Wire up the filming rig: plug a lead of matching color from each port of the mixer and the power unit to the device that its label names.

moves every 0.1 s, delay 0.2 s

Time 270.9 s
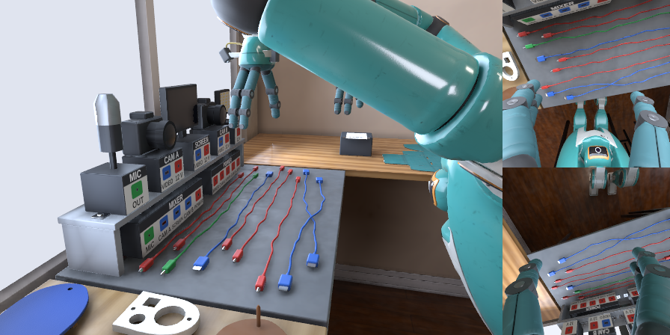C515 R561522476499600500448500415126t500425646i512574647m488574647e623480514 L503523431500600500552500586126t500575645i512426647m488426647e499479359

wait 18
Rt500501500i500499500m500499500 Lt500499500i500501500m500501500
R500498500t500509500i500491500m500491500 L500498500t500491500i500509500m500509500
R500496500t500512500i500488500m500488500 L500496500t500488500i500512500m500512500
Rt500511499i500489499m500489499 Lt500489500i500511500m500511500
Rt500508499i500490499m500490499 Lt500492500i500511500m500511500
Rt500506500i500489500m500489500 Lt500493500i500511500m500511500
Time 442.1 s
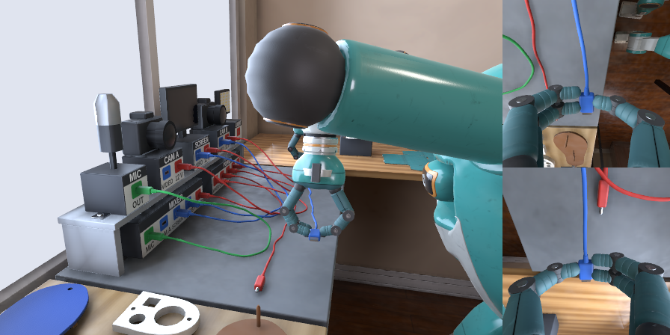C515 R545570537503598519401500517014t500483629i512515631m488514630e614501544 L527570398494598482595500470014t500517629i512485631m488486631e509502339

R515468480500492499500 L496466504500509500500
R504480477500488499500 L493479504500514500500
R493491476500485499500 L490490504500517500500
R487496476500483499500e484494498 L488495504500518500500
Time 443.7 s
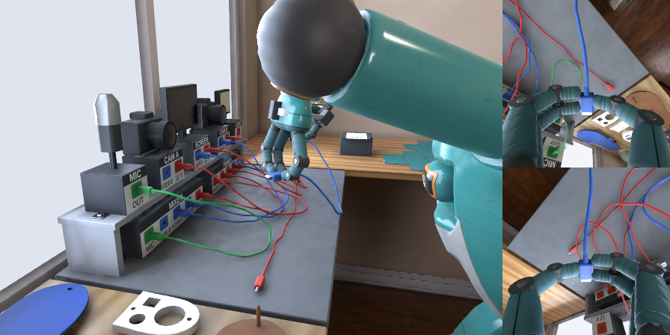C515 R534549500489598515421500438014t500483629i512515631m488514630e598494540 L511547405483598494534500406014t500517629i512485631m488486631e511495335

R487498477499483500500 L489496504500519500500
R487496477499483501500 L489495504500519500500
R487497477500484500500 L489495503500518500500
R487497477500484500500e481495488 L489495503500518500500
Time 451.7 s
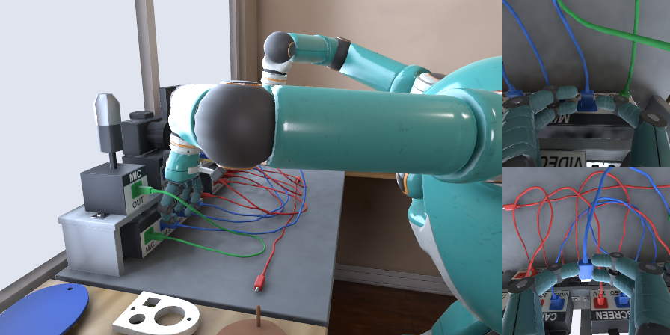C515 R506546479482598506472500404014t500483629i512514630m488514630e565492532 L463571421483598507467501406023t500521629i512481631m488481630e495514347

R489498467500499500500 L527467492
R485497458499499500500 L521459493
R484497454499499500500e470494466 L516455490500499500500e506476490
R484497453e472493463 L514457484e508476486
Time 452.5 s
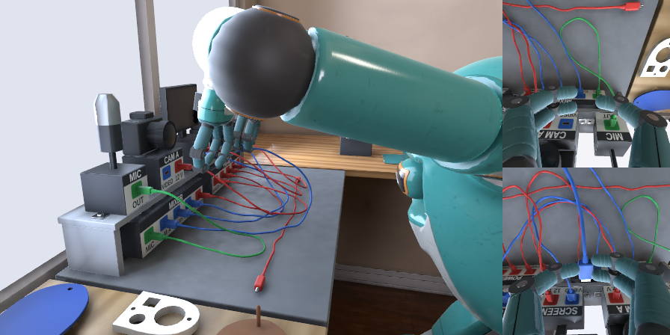C515 R495543448481598504474499404014t500483629i512514630m488514630e545489512 L480543408481598507469501405023t500521629i512481631m488480630e500499334

R481499456e483501457 L510503455500499500500e524500459
R478502462e485505459 L508503462e523501466
R471507477499499501500e489509469 L506502473499499500500e518498475
R467513493 L504502482e512499486
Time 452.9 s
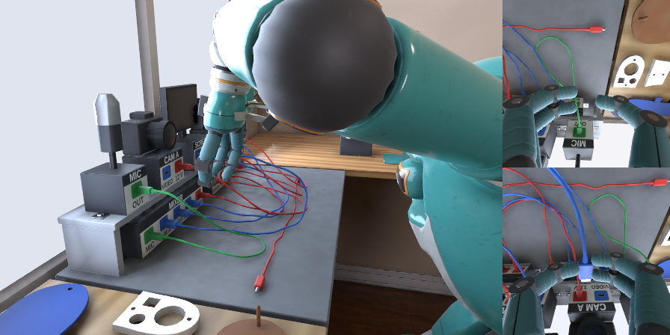C515 R487543428482598503474499403014t500483629i512514630m488514630e536489493 L485544388482598506471500404023t500521629i512481631m488480630e510498314

R469515503 L502500492
R473515506
R480511506
R487508504
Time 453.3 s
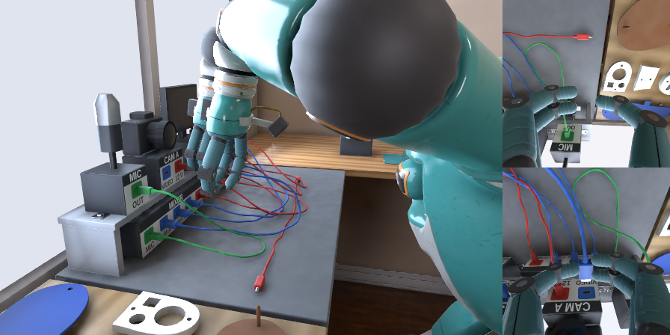C515 R473548426482598502475498403014t500483629i512514630m488514630e531494482 L486544381482598505472500404023t500521629i512481631m488480630e515498307

R493504502
hold
R500500500
hold
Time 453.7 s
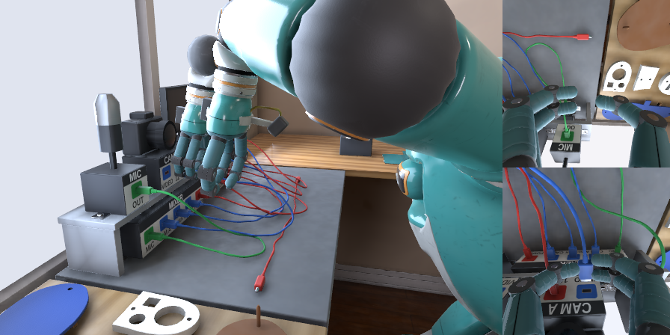C515 R468551427481598502475498403014t500483629i512514630m488514630e530498480 L486544381482598505472500404023t500521629i512481631m488480630e515498307

R499500500501500501500
R495501501501500502500
R490501502502501504500
R488501503502501504500
R489500503501500503500
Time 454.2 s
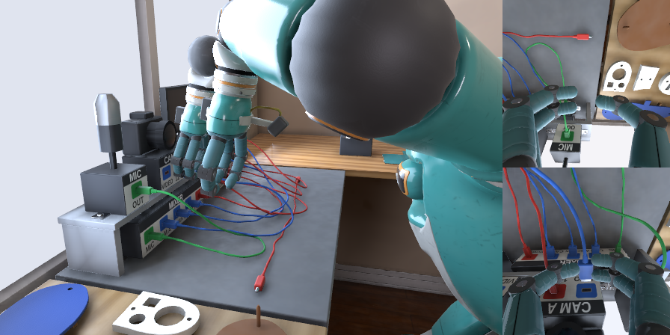C515 R467551427480598503475498403014t500483629i512514630m488514630e530498480 L486544381482598505472500404023t500521629i512481631m488480630e515498307

R491500503
R493500502
R494500501
R494501501
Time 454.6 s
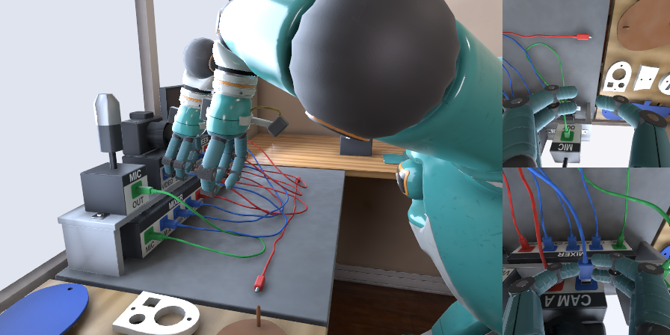C515 R463551429476597505475499403014t500483629i512514630m488514630e530498478 L486544381482598505472500404023t500521629i512481631m488480630e515498307

R493501502
R492501503
R490501503
R490502503
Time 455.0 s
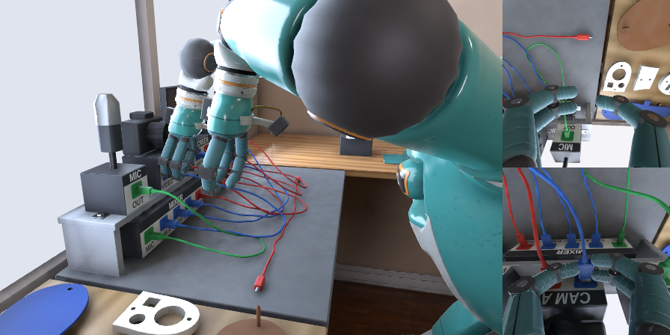C515 R461551429476597505475499403014t500483630i512514630m488514630e529499477 L487544381482598505472500404023t500521629i512481631m488480630e515498307

R491502503t500521484i500482490m500482489
hold
R494501502
R496501502
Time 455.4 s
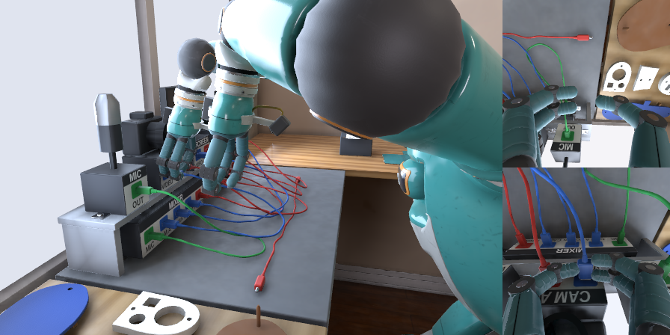C515 R460551429476597505475499403014t500483629i512514630m488514630e529500476 L487544381482598505472500404023t500521629i512481631m488480630e515498307

R496501502
hold
hold
hold
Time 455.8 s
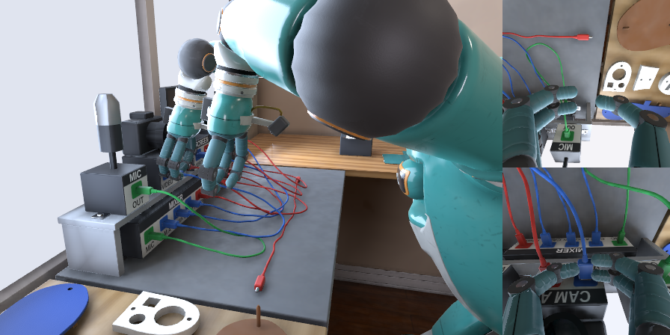C515 R460551429476597505475499403014t500483629i512514630m488514630e529499477 L487544381482598505472500404023t500521629i512481631m488480630e515498307

hold
R494501502
R493501502
R491502503
R490502503
hold
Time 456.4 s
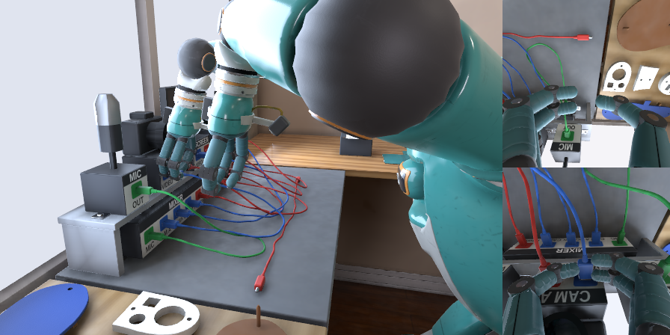C515 R460551429476597505475499403014t500483629i512514630m488514630e529500476 L487544381482598505472500404023t500521629i512481631m488480630e515498307

hold
R495502502e501497499
R497501502
R498501501
